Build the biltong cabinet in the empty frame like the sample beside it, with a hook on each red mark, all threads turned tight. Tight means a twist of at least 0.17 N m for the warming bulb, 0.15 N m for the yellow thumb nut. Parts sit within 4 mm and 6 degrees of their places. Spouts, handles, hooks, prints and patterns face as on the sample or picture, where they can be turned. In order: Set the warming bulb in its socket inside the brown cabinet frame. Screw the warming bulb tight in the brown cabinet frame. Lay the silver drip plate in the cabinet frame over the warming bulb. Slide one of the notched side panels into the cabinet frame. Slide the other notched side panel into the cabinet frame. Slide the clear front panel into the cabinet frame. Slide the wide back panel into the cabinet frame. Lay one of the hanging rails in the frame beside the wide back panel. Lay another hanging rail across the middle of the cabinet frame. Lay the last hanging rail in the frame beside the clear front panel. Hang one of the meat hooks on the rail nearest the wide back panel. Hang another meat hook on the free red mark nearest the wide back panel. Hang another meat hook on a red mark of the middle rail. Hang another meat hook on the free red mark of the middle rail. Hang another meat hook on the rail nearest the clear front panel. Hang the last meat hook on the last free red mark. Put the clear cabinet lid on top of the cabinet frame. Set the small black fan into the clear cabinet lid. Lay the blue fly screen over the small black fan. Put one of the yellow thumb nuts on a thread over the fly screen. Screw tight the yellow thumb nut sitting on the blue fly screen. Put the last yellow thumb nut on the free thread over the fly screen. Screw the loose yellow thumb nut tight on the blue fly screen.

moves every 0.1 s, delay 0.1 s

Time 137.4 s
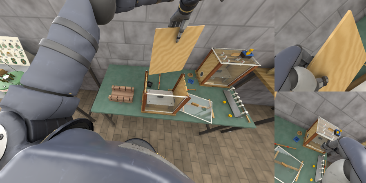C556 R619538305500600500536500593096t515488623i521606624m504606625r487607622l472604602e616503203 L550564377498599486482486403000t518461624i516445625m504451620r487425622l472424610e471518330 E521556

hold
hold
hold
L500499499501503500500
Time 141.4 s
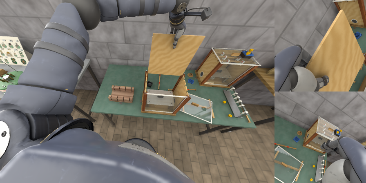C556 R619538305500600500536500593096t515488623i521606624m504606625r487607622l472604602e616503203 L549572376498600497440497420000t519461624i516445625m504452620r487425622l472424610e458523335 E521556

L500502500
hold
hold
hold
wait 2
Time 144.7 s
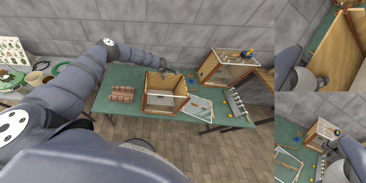C556 R619538305500600500536500593096t515488623i521606624m504606625r487607622l472604602e616503203 L550641376499600497440497420000t519461624i516446625m504452619r488425622l472424610e465557339 E521556

L500500500
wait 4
L500500500
hold
hold
L500501500t499479491i502506497m500500501
Lt499493497i501502499m500500501
Lt500501500i500499500m500499500r500499500l500499500
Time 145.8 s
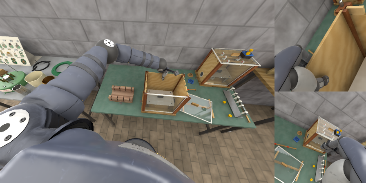C556 R619538306500600500536500593096t515488623i521606624m504606625r487607622l472604602e616503204 L550641377499600497440497420000t519461624i517444625m504451620r488425622l472424610e465558339 E521556

Lt500503500i499500500m500499499r500497500l500497500
Lt500504500i499498500m500497499r500496500l500496500
Lt500504500i499497500m500496500r500495500l500495500
Lt497513500i500487500m500489503r500489500l500489500
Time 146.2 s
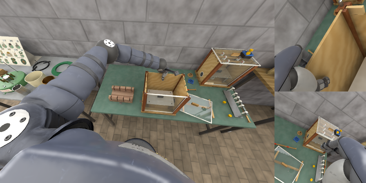C556 R619538305500600500536500593096t515488623i521606624m504606625r487607622l472604602e616503203 L550642376499600497440497420004t519465624i516442625m504449620r487422622l472421610e465558338 E521556

Lt497511500i502488500m500487504r500493500l500492500
Lt497508500i504491500m500486504r500498500l501498499
Lt498503500r500504500l500503500
Li503499500m500495501r500506500l501507500
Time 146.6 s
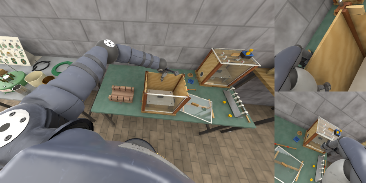C556 R619538306500600500536500593096t515488623i521606624m504606625r487607622l472604602e616503203 L550642377499600497440497420029t516476624i519430625m504434624r487415622l473415610e465558339 E521556

Lm500497501r500507500l500507499
L500498500r500507500l500505498
L500491500r500507500l499501499
L500482500r500507500l499504499
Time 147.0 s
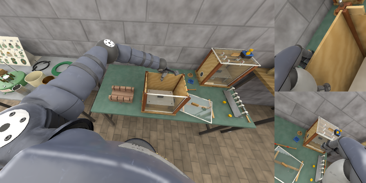C556 R619538306500600500536500593096t515488623i521606624m504606625r487607622l472604602e616503203 L550641377499600497440497420032t516477624i521430625m504430625r487424622l473423610e465558339 E521556

L500471500
Re500501500 L500462500e493476502
L499460499e492473501
L499462499
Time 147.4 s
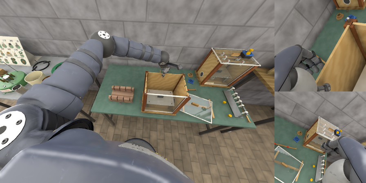C556 R619538305500600500536500593096t515488623i521606624m504606625r487607622l472604602e616503203 L550628377499600497440497420032t516477624i521430625m504430625r488429622l472427609e463551339 E521556

L500471500
L500481500
L500492500
hold
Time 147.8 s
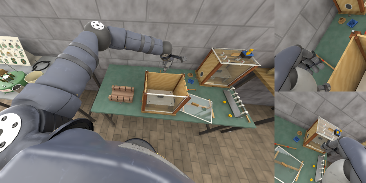C556 R619537306500600500536500593096t515488623i521606624m504606625r487607622l472604602e616503204 L550617376499600497440497420032t516477624i521430625m504430625r488429622l472427609e460544340 E521556

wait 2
Lt499501500i500498501
Lt499508501i501489502m500494501r500505497l501501500
Lt499521502i502479502m501483502r501522485l503514496
Lt500530500i502470499m502472501r502528467l507531480
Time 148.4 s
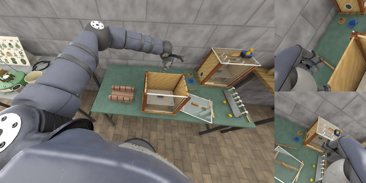C556 R619537306500600500536500593096t515488623i521606624m504606625r487607622l472604602e616503203 L550616377499600497440497420042t515481625i521423627m504426626r488433620l473428609e460543340 E521556

Lt501527497i502478498m502471499r502523454l506532462
Li501486497r502509461l504517461
Lt500506498r501502482l500503475
Ll500500490
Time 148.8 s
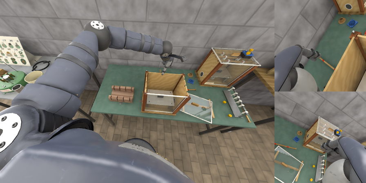C556 R619537306500600500536500593096t515488623i521606624m504606625r487607622l472604602e616503203 L550616377499600497440497420096t516511623i524396625m506395626r490460570l479462568e460543340 E521556

Lr500500498l501500498
Lr500499497l500500496 B504500497
Ll500499497 B516500487
L500500501 B531499474
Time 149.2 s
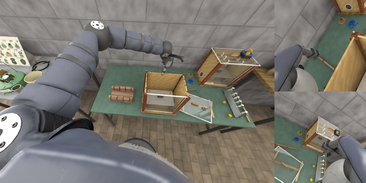C556 R619537306500600500536500593096t515488623i521606624m504606625r487607622l472604602e616503204 L550616377499600497440497420096t515512623i524394624m506394625r490460567l479461562e460543340 E521556

L503502504l500500499 B544498462
R506504507 L505504505 B551498458
B550498461
B542499467
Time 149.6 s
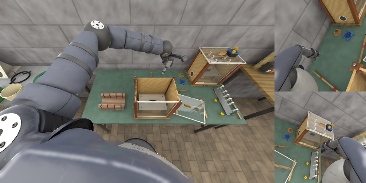C556 R619538305500600500536500593096t515488623i521606624m504606625r487607622l472604602e615503202 L550617376499600497440497420096t515512623i524394624m506394625r490460567l479461560e457543336 E521556

L498497496 B529499476
B513500488
R494496492 L495495494 B506500489
B512499478
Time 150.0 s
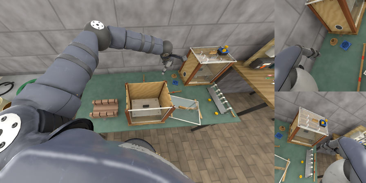C556 R619538305500600499536501593096t515488623i521606624m504606625r487607622l472604602e615503201 L549617376499600496440496420096t515512623i524394624m506394625r490460567l479461560e459543337 E521556

R498498497 L499498498 B522499459
R506504505 B530498445
L508507506 B535498438
R506503504 B537498435
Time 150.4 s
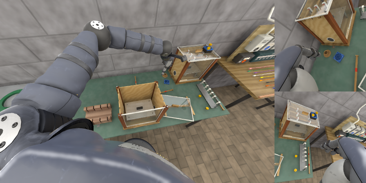C556 R620537305500600500536500593096t515488623i521606624m504606625r487607622l472604602e617503205 L550616377500600497440497420096t515512623i524394624m506394625r490460567l479461560e457543337 E521556

B535498438
B530498444
B523499457
B514499475
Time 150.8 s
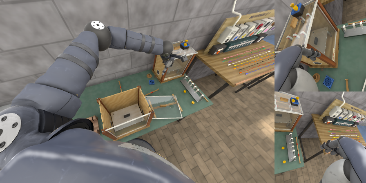C556 R620538305500600500536500593096t515488623i521606624m504606625r487607622l472604602e616503204 L550616376499600497440497420096t515512623i524394624m506394625r490460567l479461560e458543338 E521556

R497500501 L497500502
R496499501 L495499501
hold
L498498498
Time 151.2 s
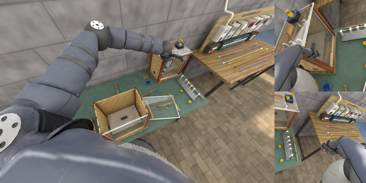C556 R619538305500600500536500593096t515488623i521606624m504606625r487607622l472604602e616503203 L549616376499600497440497420096t515512623i524394624m506394625r490460567l479461560e460543339 E521556

hold
hold
hold
hold
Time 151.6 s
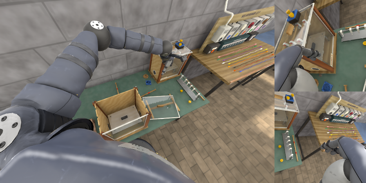C556 R619538305500600500536500593096t515488623i521606624m504606625r487607622l472604602e616503203 L549616377499600497440497420096t515512623i524394624m506394625r490460567l479461560e460543340 E521556

hold
L499499499
hold
hold
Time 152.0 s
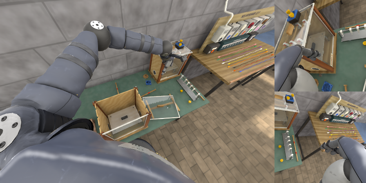C556 R619537305500600500536500593096t515488623i521606624m504606625r487607622l472604602e616503204 L550616377499600497440497420096t515512623i524394624m506394625r490460567l479461560e460543340 E521556

hold
hold
hold
hold
